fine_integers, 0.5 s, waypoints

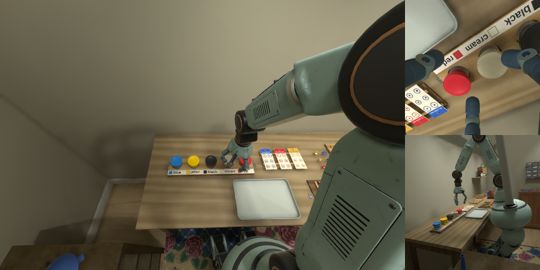R 341 23 153, 1 0 -100, 94 35 1, 69, tips 0 -42 147, 37 21 147, -36 21 147. Base. Camera 47 201 734, 61 -7 -79, -12 -99 0
34084,2293,15343,17941,25743,72,6856,0,-4215,14682,3675,2135,14671,-3645,2125,14691,0,0,0

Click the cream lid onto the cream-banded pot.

32719,2172,15410,17940,25728,-7,6867,0,-4214,14687,3660,2136,14678,-3641,2112,14698,8,-10,0
